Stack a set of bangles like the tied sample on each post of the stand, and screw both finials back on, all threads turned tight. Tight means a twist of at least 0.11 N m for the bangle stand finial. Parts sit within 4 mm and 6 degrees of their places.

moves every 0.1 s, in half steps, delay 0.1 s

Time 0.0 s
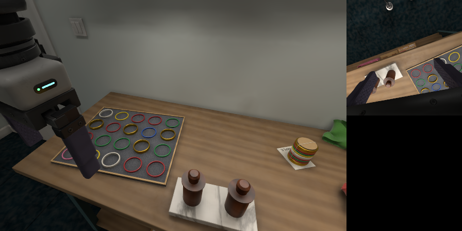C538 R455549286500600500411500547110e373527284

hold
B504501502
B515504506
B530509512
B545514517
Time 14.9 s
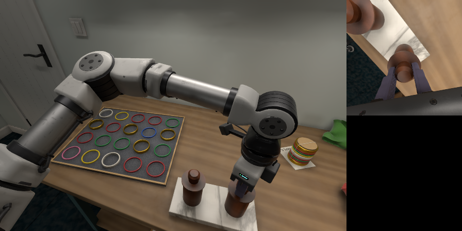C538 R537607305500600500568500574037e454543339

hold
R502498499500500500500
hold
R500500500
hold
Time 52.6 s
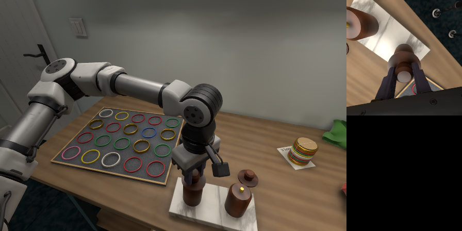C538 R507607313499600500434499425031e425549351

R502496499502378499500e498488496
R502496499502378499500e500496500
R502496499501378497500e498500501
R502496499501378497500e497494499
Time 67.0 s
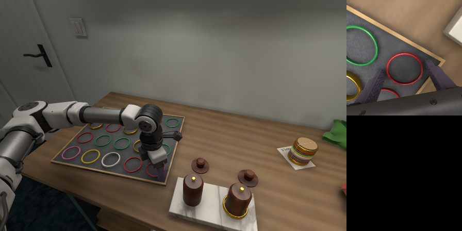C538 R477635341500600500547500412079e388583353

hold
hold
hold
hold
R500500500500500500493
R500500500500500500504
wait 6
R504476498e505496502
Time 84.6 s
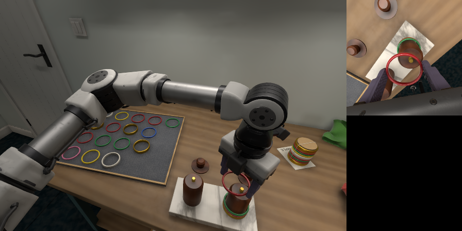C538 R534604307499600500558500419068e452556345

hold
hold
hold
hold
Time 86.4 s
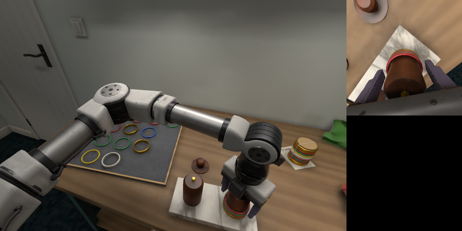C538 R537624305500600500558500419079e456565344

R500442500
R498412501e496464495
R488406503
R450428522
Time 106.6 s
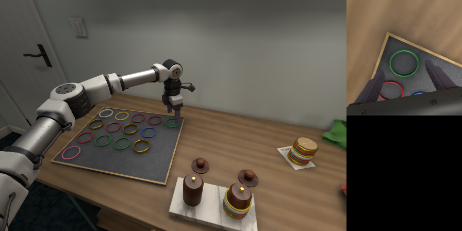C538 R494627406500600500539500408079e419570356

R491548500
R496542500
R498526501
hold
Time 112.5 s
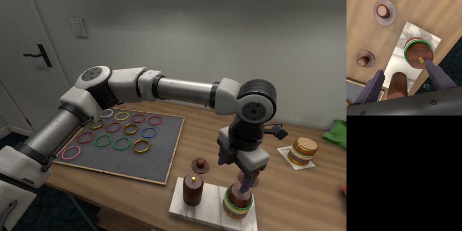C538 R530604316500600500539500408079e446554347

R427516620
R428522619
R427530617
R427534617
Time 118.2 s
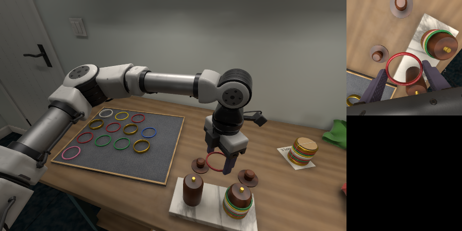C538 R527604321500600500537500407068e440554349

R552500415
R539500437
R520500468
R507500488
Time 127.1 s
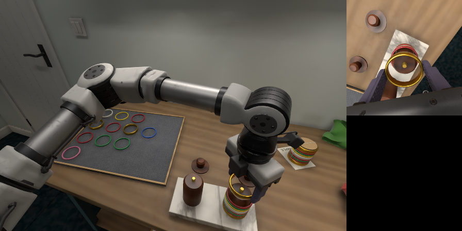C538 R537604305503600501538500408068e454552343

hold
hold
hold
R501522502
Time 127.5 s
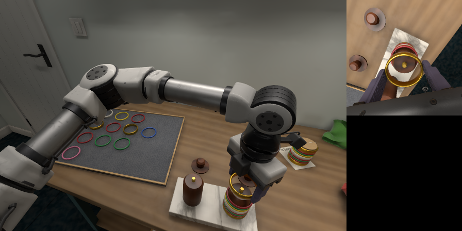C538 R537604305503600501538500407068e454552342

R501544502
R501554502e503530507
R502544499500500500511e503530507
R499526498e502516504
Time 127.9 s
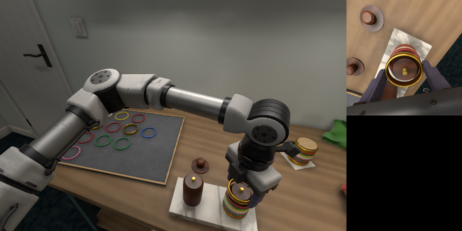C538 R537613305503600501538500407068e454557344

hold
hold
hold
hold
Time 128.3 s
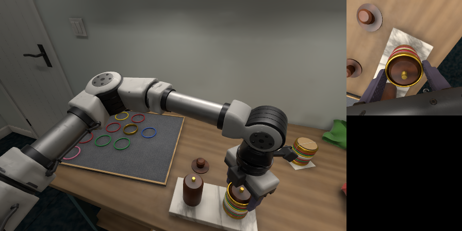C538 R537614305503600501538500407068e454557344

hold
hold
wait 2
R499472503
R493446508
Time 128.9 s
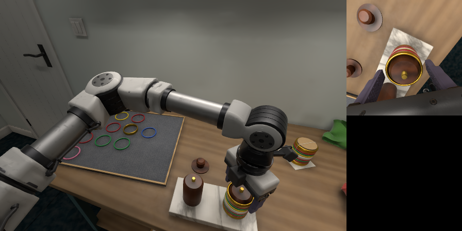C538 R537614305502600501538500407079e454556344

R462446536500498496500
R428468568503496492500
R405488592503496492500
R399494595503496492500
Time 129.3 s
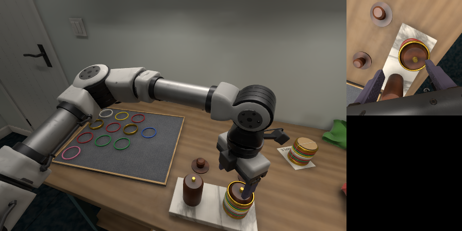C538 R530605312505600502539500408079e444553347

R397500596504496494500e364514530
R397506596505496493500e364522521
R398514598505496493500
R398520598505496491500
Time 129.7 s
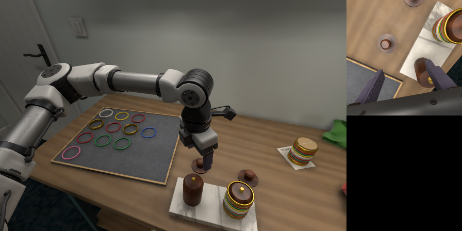C538 R510605331511599505541500409079e417555354

R399528595503496492500
R401532594503496492500
R401536594505496493500
R401536594505496493500
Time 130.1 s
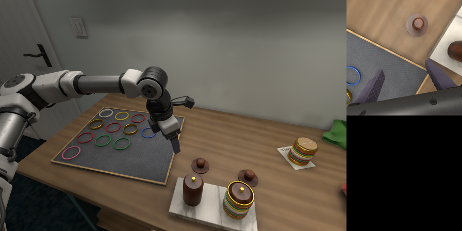C538 R489610350517598508544499410079e390562352

R398536593505496493500
R399536595505496491500
R401536594505496491500e416548454
R401536594505496493500e425548454
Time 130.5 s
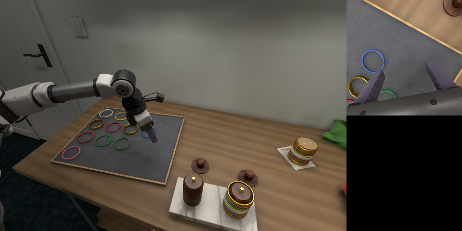C538 R470617369523597512546500411079e368570345

R402534591504496494500e440542458
R408530586504496494500e451536462
R425528569504496494500e463530469
R446520550505496496500e476522478
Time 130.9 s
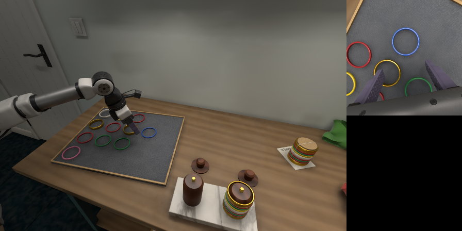C538 R450624388528595515548500412079e356579336

R471510527e488512488
R489502510e496504495
R498502501500500500500e500500500
hold
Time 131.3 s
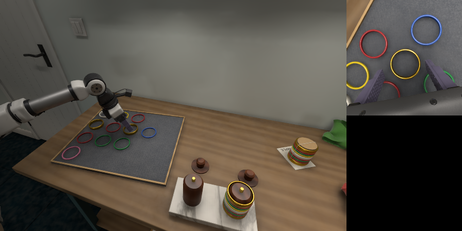C538 R443626394530594517550500413079e352582333

hold
R504516498
R504534498
R504542498
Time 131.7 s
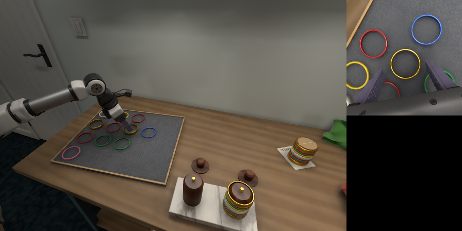C538 R443627394530594517550500413079e352582333

R500536500
R500522500
R500510500
hold
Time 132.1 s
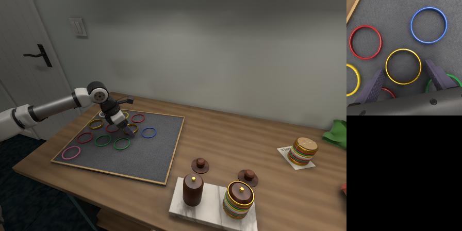C538 R444634394530594517550500413079e352586333

R500500500500500500482
hold
hold
hold
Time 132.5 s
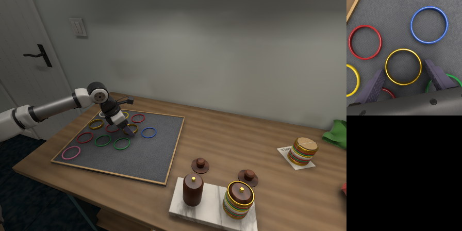C538 R444634394530594517550500413071e352586333

hold
hold
R500500500500500500494
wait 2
R503476496
R508452489
R529436464
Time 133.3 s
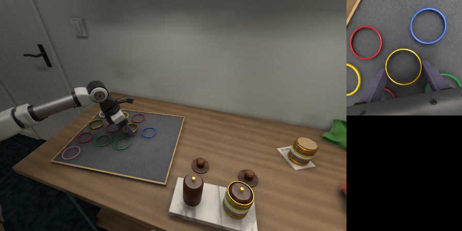C538 R444630393530594517550500413067e352584333

R549442436
R566450415
R572458405
R576462404
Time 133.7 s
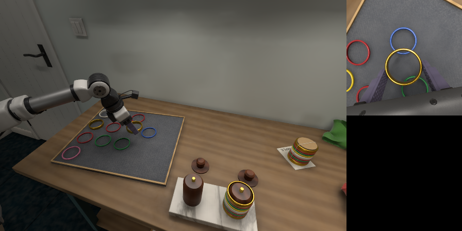C538 R456620378530594517550500413067e355577336

R576464404
R576464404
R577464401
R577464401
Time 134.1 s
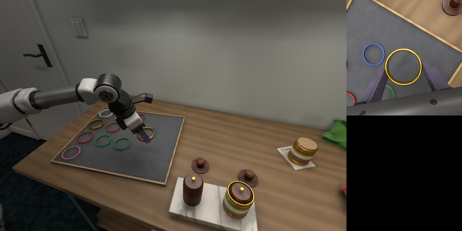C538 R469613361529594517550500413067e361572340

R575464402
R575464402e586462536
R577466401
R579474400
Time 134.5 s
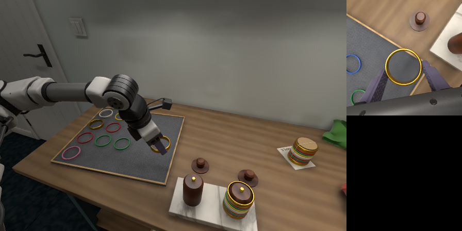C538 R484606341529594517550500413067e376563348

R577482401
R575490402
R569496409
R556498427499500498500
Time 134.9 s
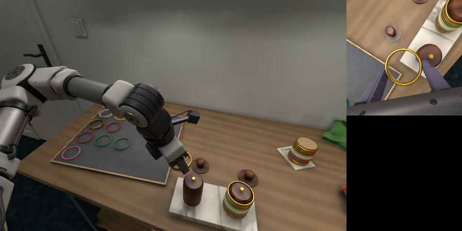C538 R499603322529594517550500413067e399554352

R541500447
R522500472
hold
hold
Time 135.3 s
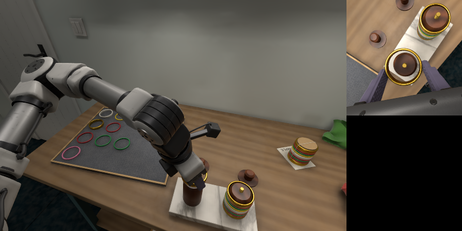C538 R506603312530594517550500413067e414550352

hold
R500522500
R500548500
R500572500
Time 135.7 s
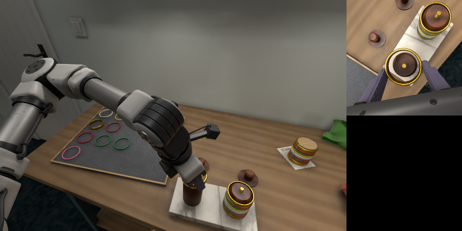C538 R506606312530594517550500413067e413551352

R500580500e507538510
R500584500e510544511
R501580502502500499500e509540509
R499566503e507532505
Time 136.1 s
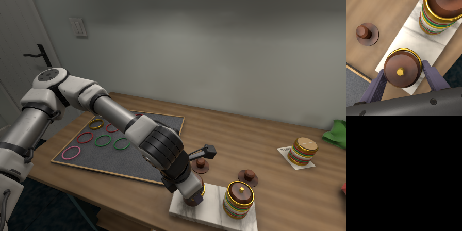C538 R506623313530594517550500413067e416560355

R498548501500500500512
R499524498
R500510500
hold
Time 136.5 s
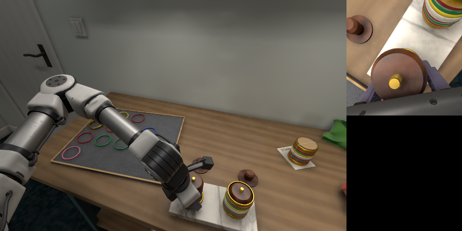C538 R506630312530594517550500413078e416563355

R500500500
hold
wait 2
R500472500
R500442500
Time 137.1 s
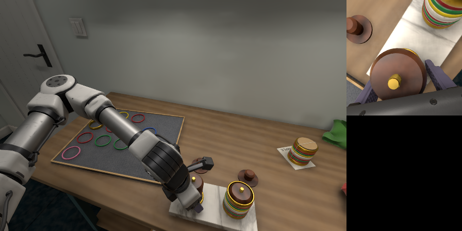C538 R506630312530594517550500413079e416563355

R500414500
R497404504
R489404519
R477416540497500504500
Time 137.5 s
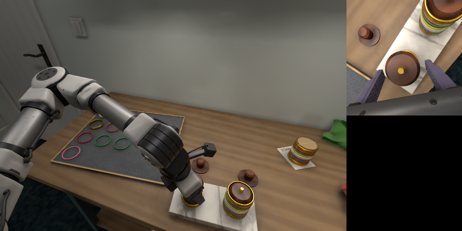C538 R505613313530594517550500413079e412554353

R460450575496500506500
R446484604494500510500
R435508620494500512500
R435516622494502512500
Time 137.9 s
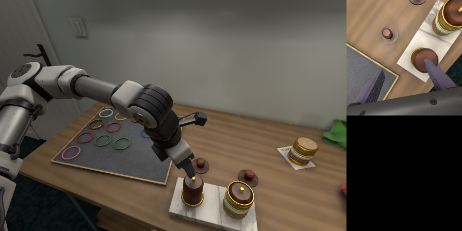C538 R497604329525596514550500413079e396556352

R435522620496502511500
R435530620494500510500e439536489
R435534618494500510500e448534489
R435534620496500511500e460528490
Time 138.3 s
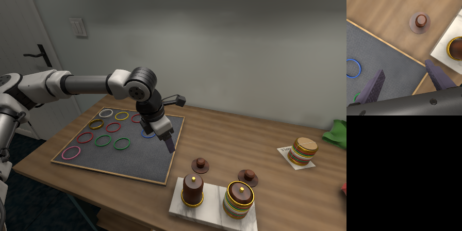C538 R486608350520597511549500413079e385561351

R436532617496500511500e470526492
R436534617496500511500
R436534617496500511500
R437534619496500511500
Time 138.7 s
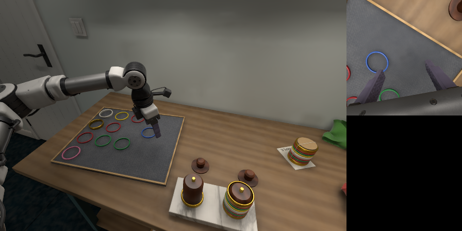C538 R473615374513599506549499413079e378567349

R438532616496500511500
R438532616495500509500
R439530614496500511500
R443530607496500511500
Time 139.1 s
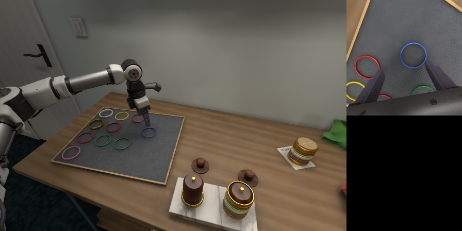C538 R459623400506600502548499413079e381570350

R456524588497500508500
R469516564498500505500
R483508535
hold
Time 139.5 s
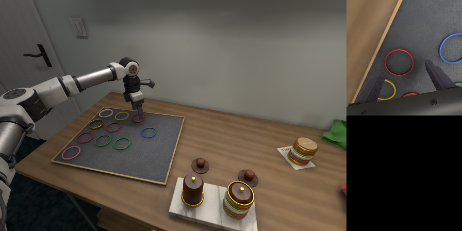C538 R450627416500600499548499412079e387571353

hold
hold
hold
hold
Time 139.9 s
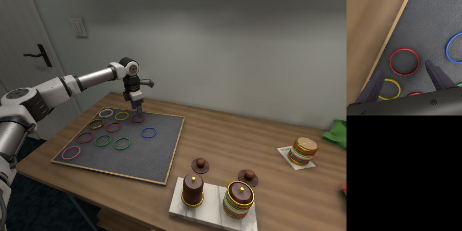C538 R450627417500600500548500412079e387571352

R500518500
R500536500
R499546498
R500538500
R498524501
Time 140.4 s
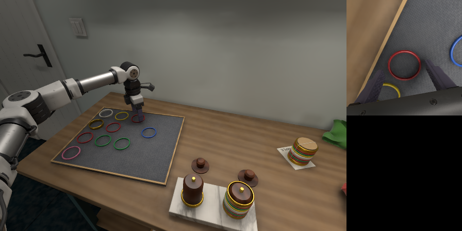C538 R450634417500600500548500412079e387574353

R500510500
hold
R500498500500500500483
hold
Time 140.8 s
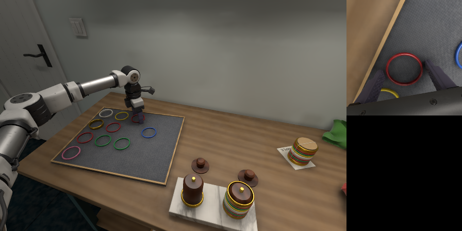C538 R450636417500600500548500412079e387575353

R500500500
hold
hold
hold
hold
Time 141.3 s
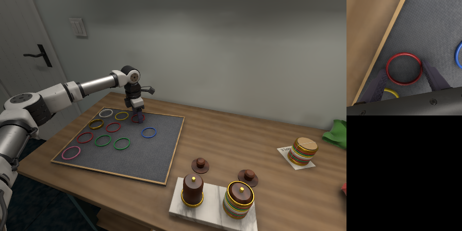C538 R450636417500600500548500412067e387575353

R500500500500500500493
R500500500500500500504
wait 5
R503476496
R507452488
R524438457
R540446425
R555456402
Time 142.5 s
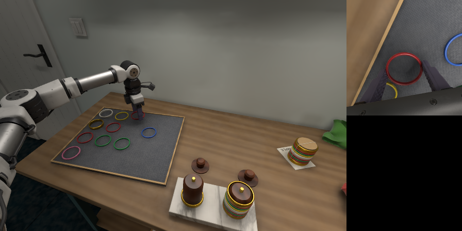C538 R451628413500600500548500413067e385571352

R560464394
R562470388
R562470388e507488501
R564470387
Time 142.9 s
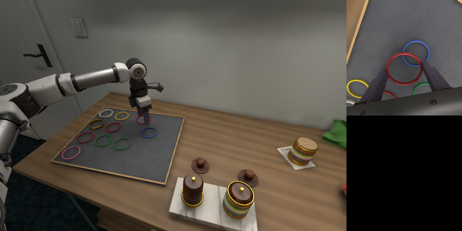C538 R464620390500600501548500412067e384565351

R564472387
R564472387
R564470387
R564468389
